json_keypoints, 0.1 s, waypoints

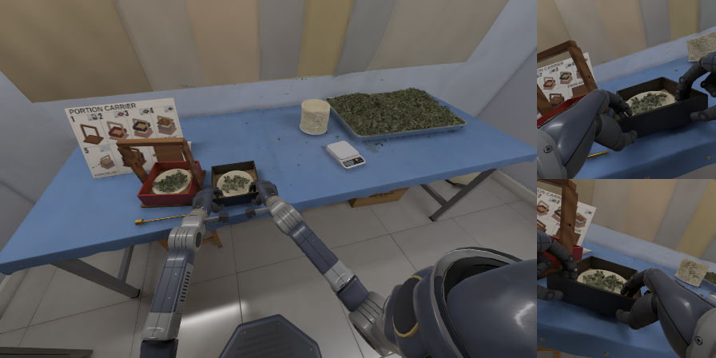R 572 -54 797, 47 37 -80, 88 -11 46, 28, tips 15 25 125, 24 68 125, 6 68 125, -10 41 66, -21 39 59. L 572 74 798, 47 -36 -80, -88 -11 -47, 28, tips 15 -25 124, 24 -68 125, 6 -68 126, -10 -40 66, -22 -39 60. Base. Head -12 47. Camera 111 -17 1383, 67 -14 -73, -21 -98 0
{"right": {"points": [515.9, -98.6, 893.6, 550.9, -51.8, 786.0, 593.2, -57.0, 808.3], "thumb": [14.7, 25.3, 124.8], "index": [24.0, 68.4, 125.5], "middle": [6.2, 68.4, 125.2], "ring": [-10.1, 40.6, 65.9], "little": [-21.1, 39.3, 59.2]}, "left": {"points": [515.6, 117.7, 893.9, 551.1, 71.4, 786.4, 593.3, 76.6, 808.8], "thumb": [15.2, -25.4, 124.3], "index": [24.1, -68.4, 125.3], "middle": [6.3, -68.5, 125.6], "ring": [-9.9, -40.0, 65.9], "little": [-21.6, -38.7, 59.8]}, "base": [0.0, 0.0, 0.000], "head": [-0.209, 0.819]}

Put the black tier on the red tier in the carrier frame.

{"right": {"points": [516.8, -99.4, 891.5, 551.3, -51.6, 784.3, 593.7, -57.0, 806.2], "thumb": [14.8, 25.6, 124.7], "index": [23.9, 67.5, 125.5], "middle": [6.0, 68.3, 124.9], "ring": [-10.1, 40.6, 65.8], "little": [-21.7, 39.3, 59.4]}, "left": {"points": [516.6, 118.9, 891.4, 550.9, 71.6, 783.9, 593.3, 76.7, 805.9], "thumb": [15.3, -25.5, 124.2], "index": [24.1, -67.5, 125.2], "middle": [6.6, -68.3, 125.3], "ring": [-9.9, -40.0, 65.8], "little": [-21.4, -38.6, 59.8]}, "base": [0.4, -0.2, 0.000], "head": [-0.197, 0.818]}
